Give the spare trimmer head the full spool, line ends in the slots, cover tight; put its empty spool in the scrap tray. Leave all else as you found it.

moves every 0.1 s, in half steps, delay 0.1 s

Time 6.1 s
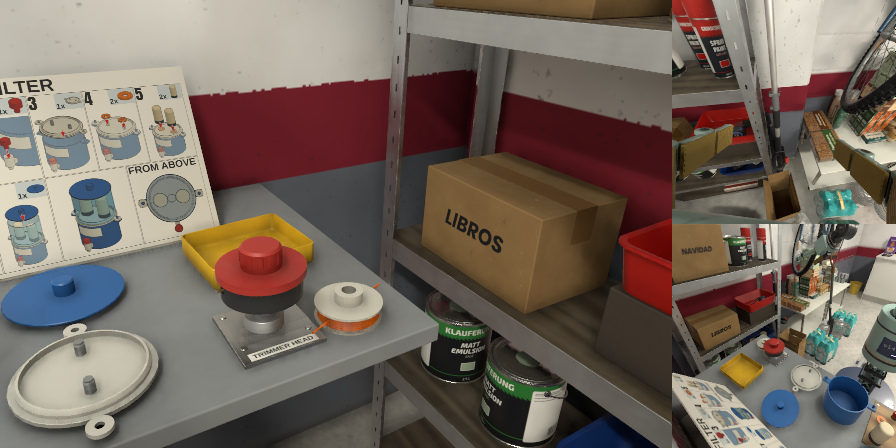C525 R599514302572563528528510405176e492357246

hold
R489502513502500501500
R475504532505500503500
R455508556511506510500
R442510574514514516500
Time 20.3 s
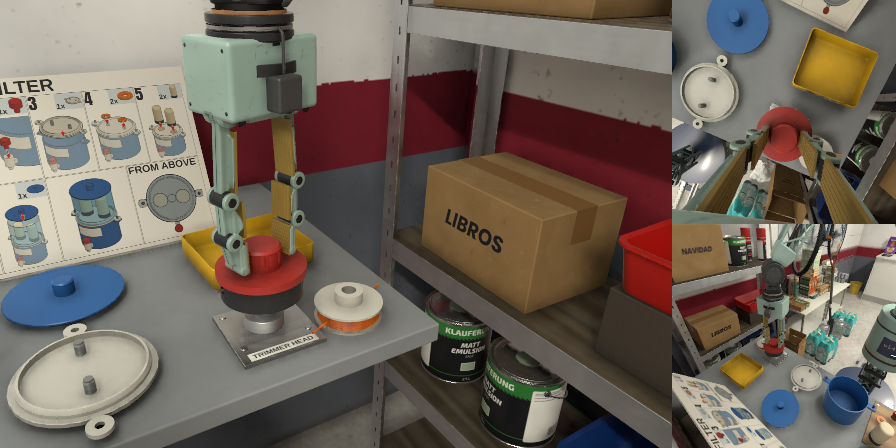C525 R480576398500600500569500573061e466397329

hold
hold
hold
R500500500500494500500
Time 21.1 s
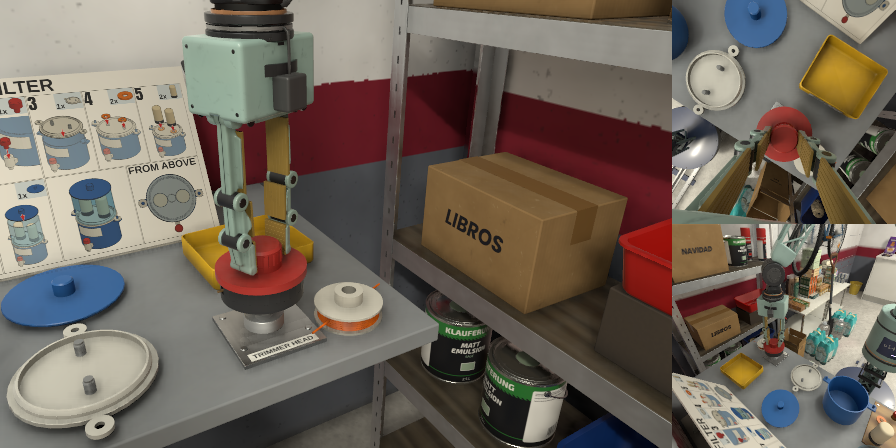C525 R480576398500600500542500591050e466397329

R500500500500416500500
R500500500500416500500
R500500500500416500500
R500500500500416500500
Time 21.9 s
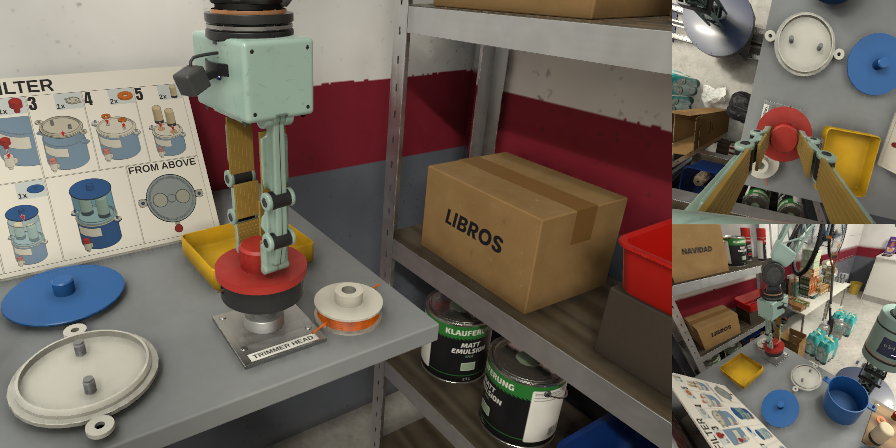C525 R480576398500600500428500570050e466397329

R499500497500418500500
R501500498500416500500
R501500498500416500500
R501500498500416500500
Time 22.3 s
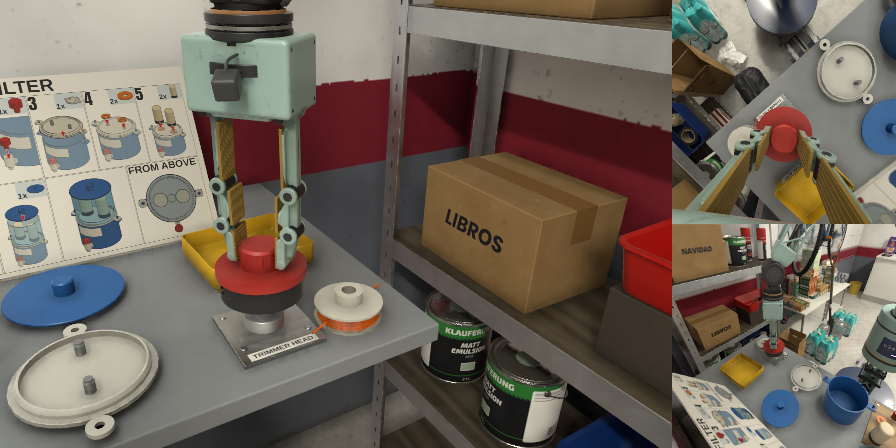C525 R479576398500600500401500516050e466397329

R502500496500416500500
R502500496500416500500
R502500496500416500500
R502500496498416499500
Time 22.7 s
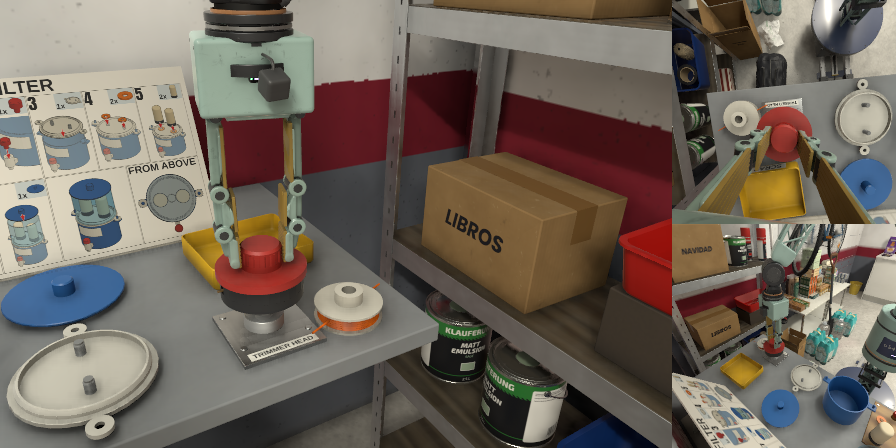C525 R479576398500600500410500457050e466397329

R504500497498416499500
R504502497500416500500
R504502497500416500500
R503502499498416499500
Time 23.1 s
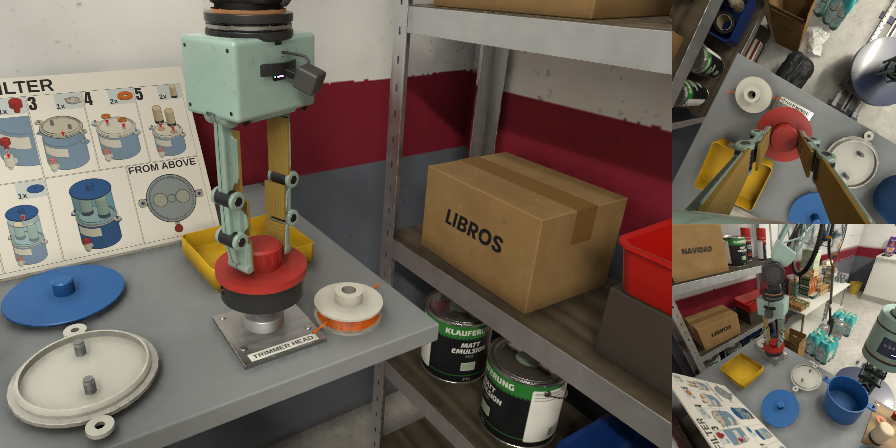C525 R479576398499600500452500412050e467397329

R503502499499416497500
R503502499501416498500
R504502500501416498500
R504502500501416498500
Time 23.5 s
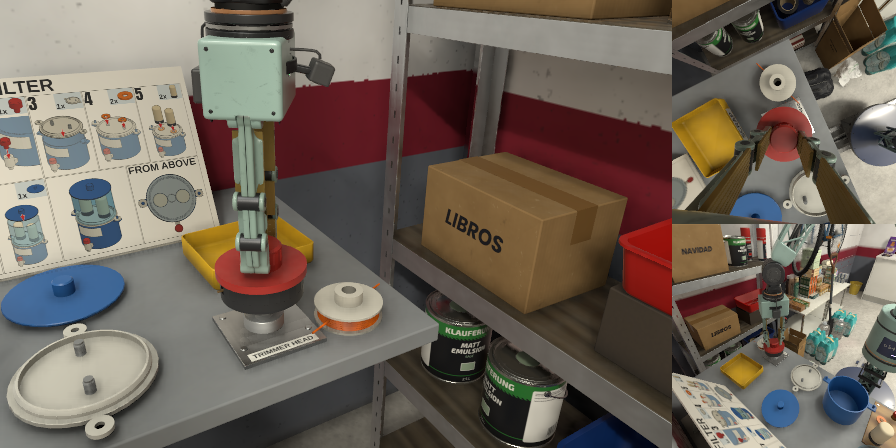C525 R479576398499600500511500401050e466397329

R504502500501416498500
R504502500501416498500
R504502500501416498500
R504502502501434498510
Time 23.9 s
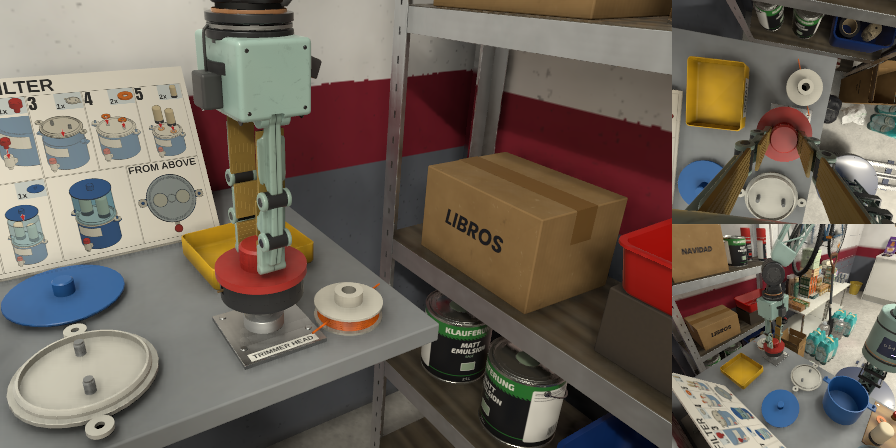C525 R479576398499600500566500425050e466397329

R504502502501468498500
R504502502501492498500
hold
hold
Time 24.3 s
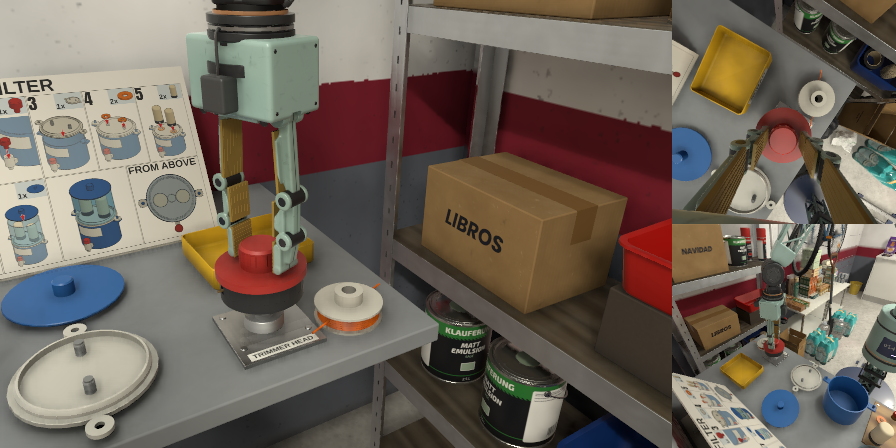C525 R480577398500600500581500442061e466397329

hold
R500500500500534500500
R500500500500568500500
R500500500500584500500
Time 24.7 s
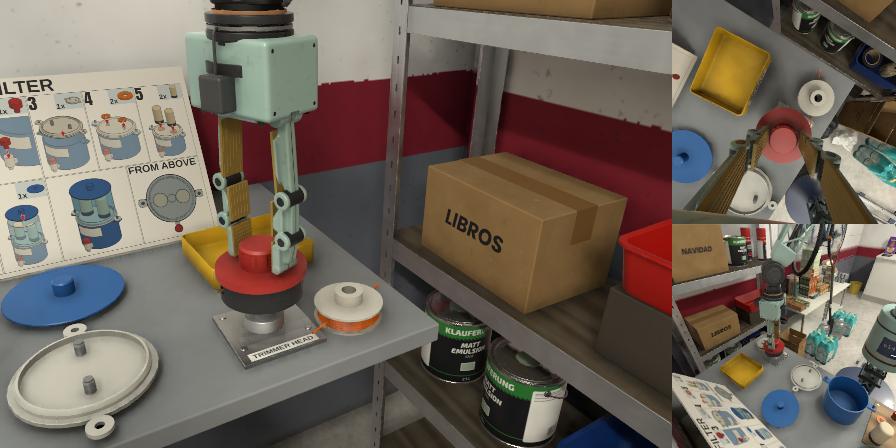C525 R480576398500600500571500430061e466397329

R500500500500584500500
R500500500500584500500
R500500500500584500500
R500500500500584500500
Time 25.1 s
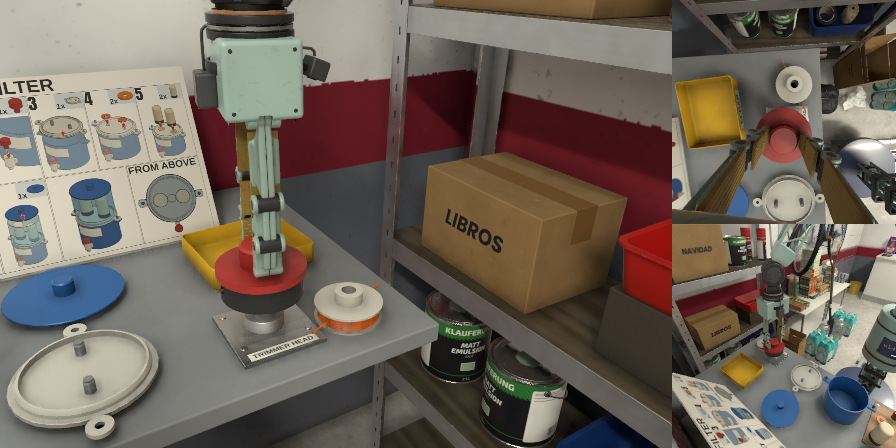C525 R480576398500600500517500402061e466397329

R500500500500584500500
R500500500500582500500
R500500500500582500500
R500500500500584500500
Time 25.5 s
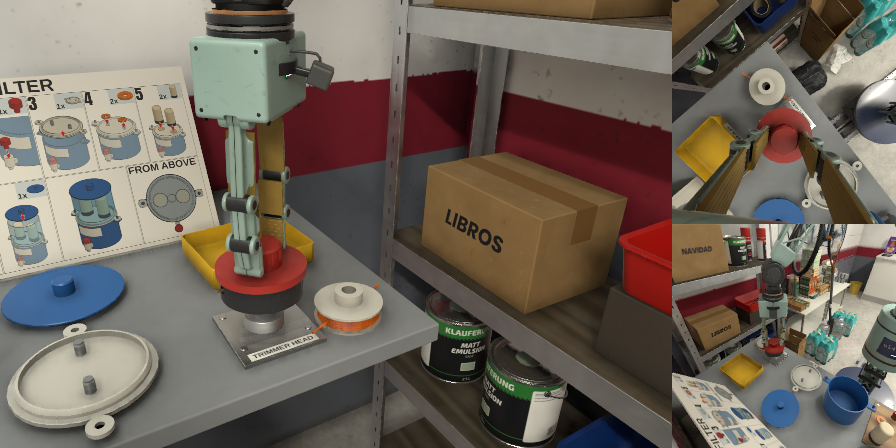C525 R480576398500600500458500409061e466397329

R500500500500584500500
R500500500500582500500
R500500500500582500500
R500500500500584500500
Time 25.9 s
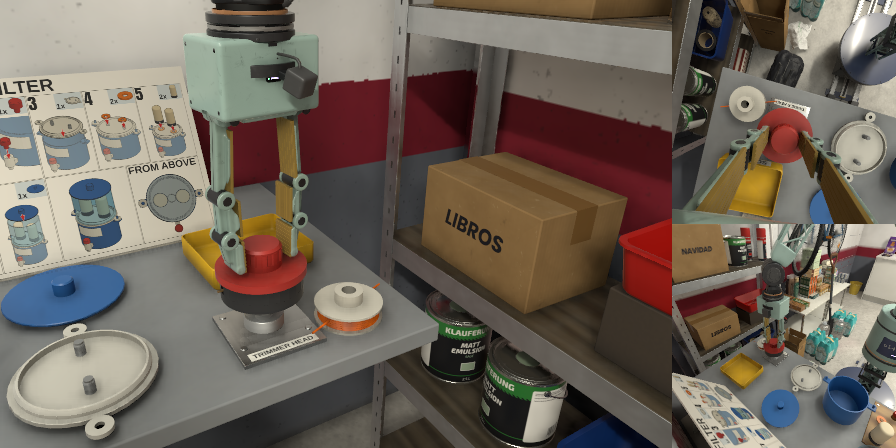C525 R480577398500600500414500450061e467397329

R498500499500584500500
R500500500500584500500
R500500500500582500500
R500500500500582500500
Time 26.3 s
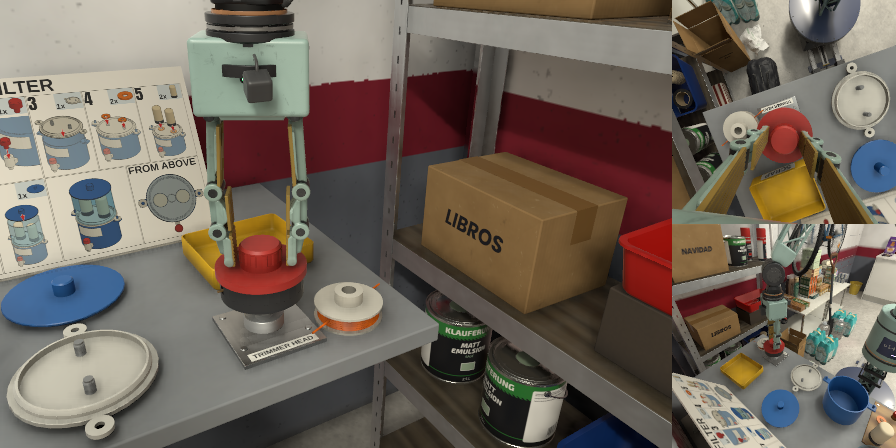C525 R480576398500600500400500509061e466397329

R500500500500584500500
R500500500500584500500
R500500500500584500500
R500500500500582500500
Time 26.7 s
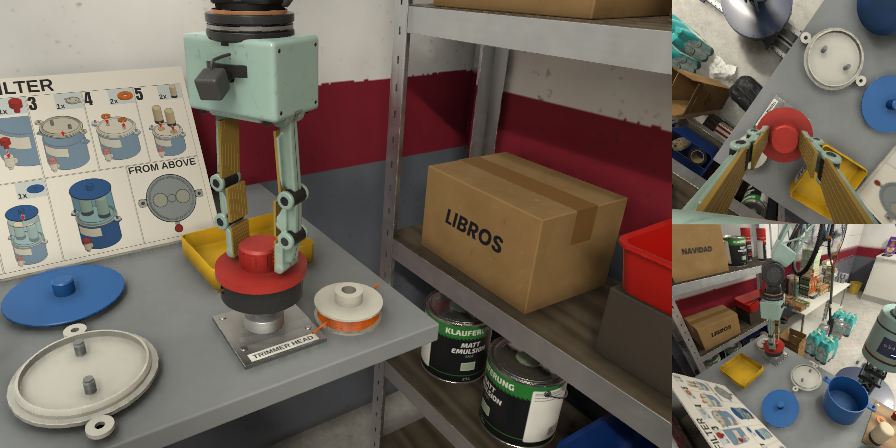C525 R480576398500600500423500564061e466397329

R500500500500582500500
R500500500500582500500
R500500500500584500500
R500500500500584500500
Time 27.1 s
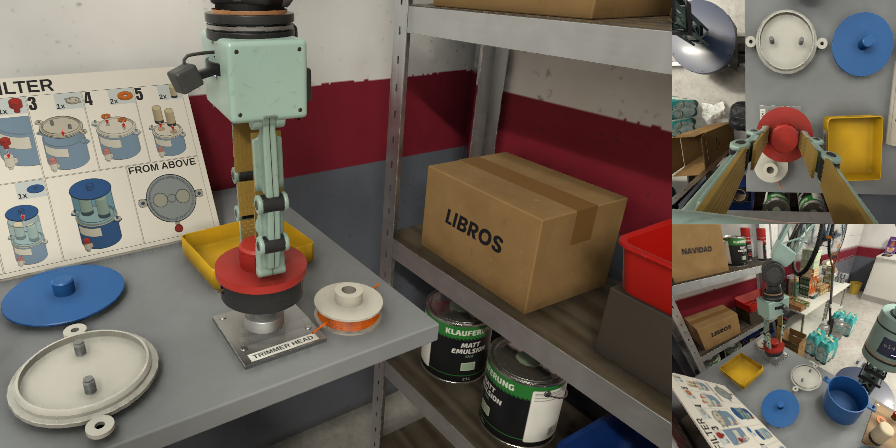C525 R480576398500600500474500596061e466397329

R500500500500584500500
R500500500500582500500
R500500500500582500500
R500500500500582500500
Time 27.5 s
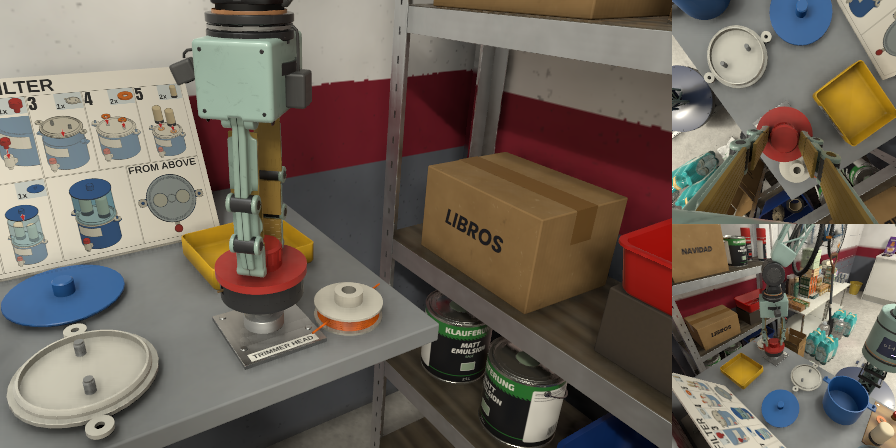C525 R480576398500600500534500594061e466397329

R500500500500578500500
R500500500500550500500
hold
hold
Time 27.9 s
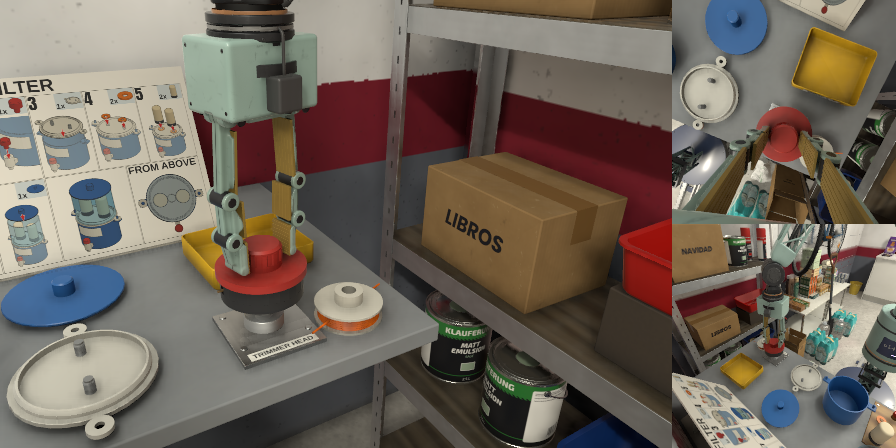C525 R480577398500600500572500570061e466397329

R500500500500498500479
hold
R500500500500500500500
hold
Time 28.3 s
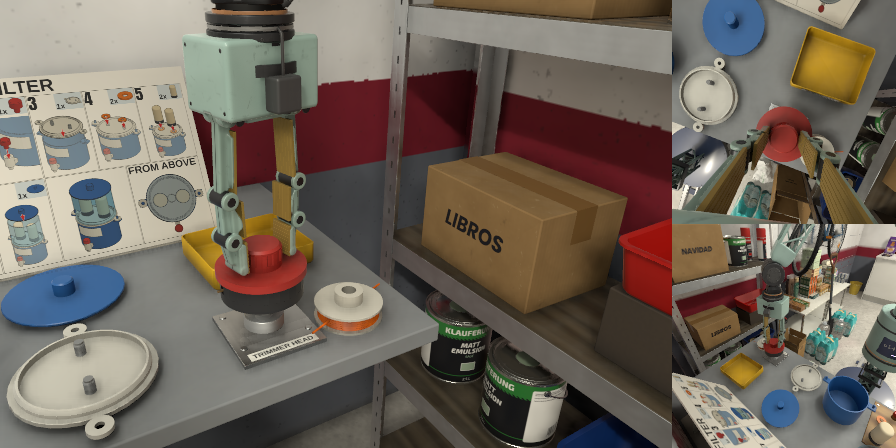C525 R480577398500600500571500570052e466397329

hold
hold
R499500502500494500500
R499500502500466500500
R499500502500434500500
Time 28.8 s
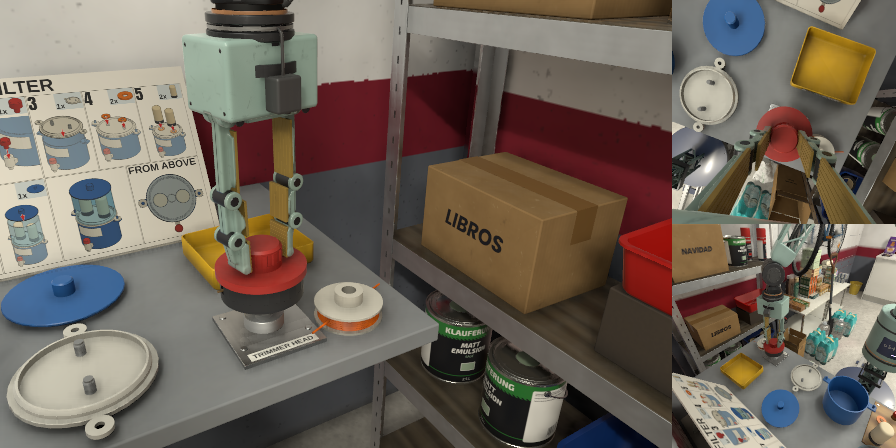C525 R480577398500600500569500573051e466397329

R500500500500418500500
R500500500500416500500
R500500500500416500500
R500500500500416500500
